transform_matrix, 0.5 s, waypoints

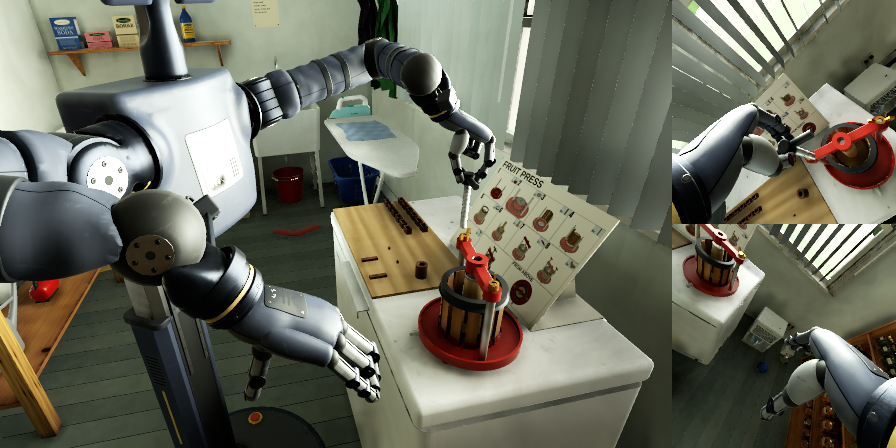R 431 -311 326, 0 0 -100, 87 50 0, 96, tips 15 -12 123, 21 106 124, 4 106 125, -13 107 122, -28 104 102. L 543 226 363, -1 0 -100, -92 -40 1, 16, tips 15 -30 124, 24 -60 125, 7 -62 125, -10 -42 56, -22 -42 51. Base. Camera 579 -576 667, -33 82 -46, 93 35 -5
right matrix: -0.496 0.868 -0.004 0.431 0.868 0.496 -0.002 -0.311 0.000 -0.005 -1.000 0.326; gripper: 0.096; thumb: 0.015 -0.012 0.123; index: 0.021 0.106 0.124; middle: 0.004 0.106 0.125; ring: -0.013 0.107 0.122; little: -0.028 0.104 0.102
left matrix: 0.399 -0.917 -0.009 0.543 -0.917 -0.399 0.004 0.226 -0.007 0.007 -1.000 0.363; gripper: 0.016; thumb: 0.015 -0.030 0.124; index: 0.024 -0.060 0.125; middle: 0.007 -0.062 0.125; ring: -0.010 -0.042 0.056; little: -0.022 -0.042 0.051
base: 0.000 0.000 0.000

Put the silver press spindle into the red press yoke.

right matrix: -0.496 0.868 -0.004 0.430 0.868 0.496 -0.001 -0.311 0.002 -0.004 -1.000 0.326
left matrix: 0.366 -0.930 -0.005 0.583 -0.930 -0.366 -0.003 0.176 0.001 0.005 -1.000 0.352; gripper: 0.001; thumb: 0.017 -0.051 0.117; index: 0.022 -0.051 0.122; middle: 0.006 -0.052 0.121; ring: -0.011 -0.042 0.056; little: -0.021 -0.041 0.051
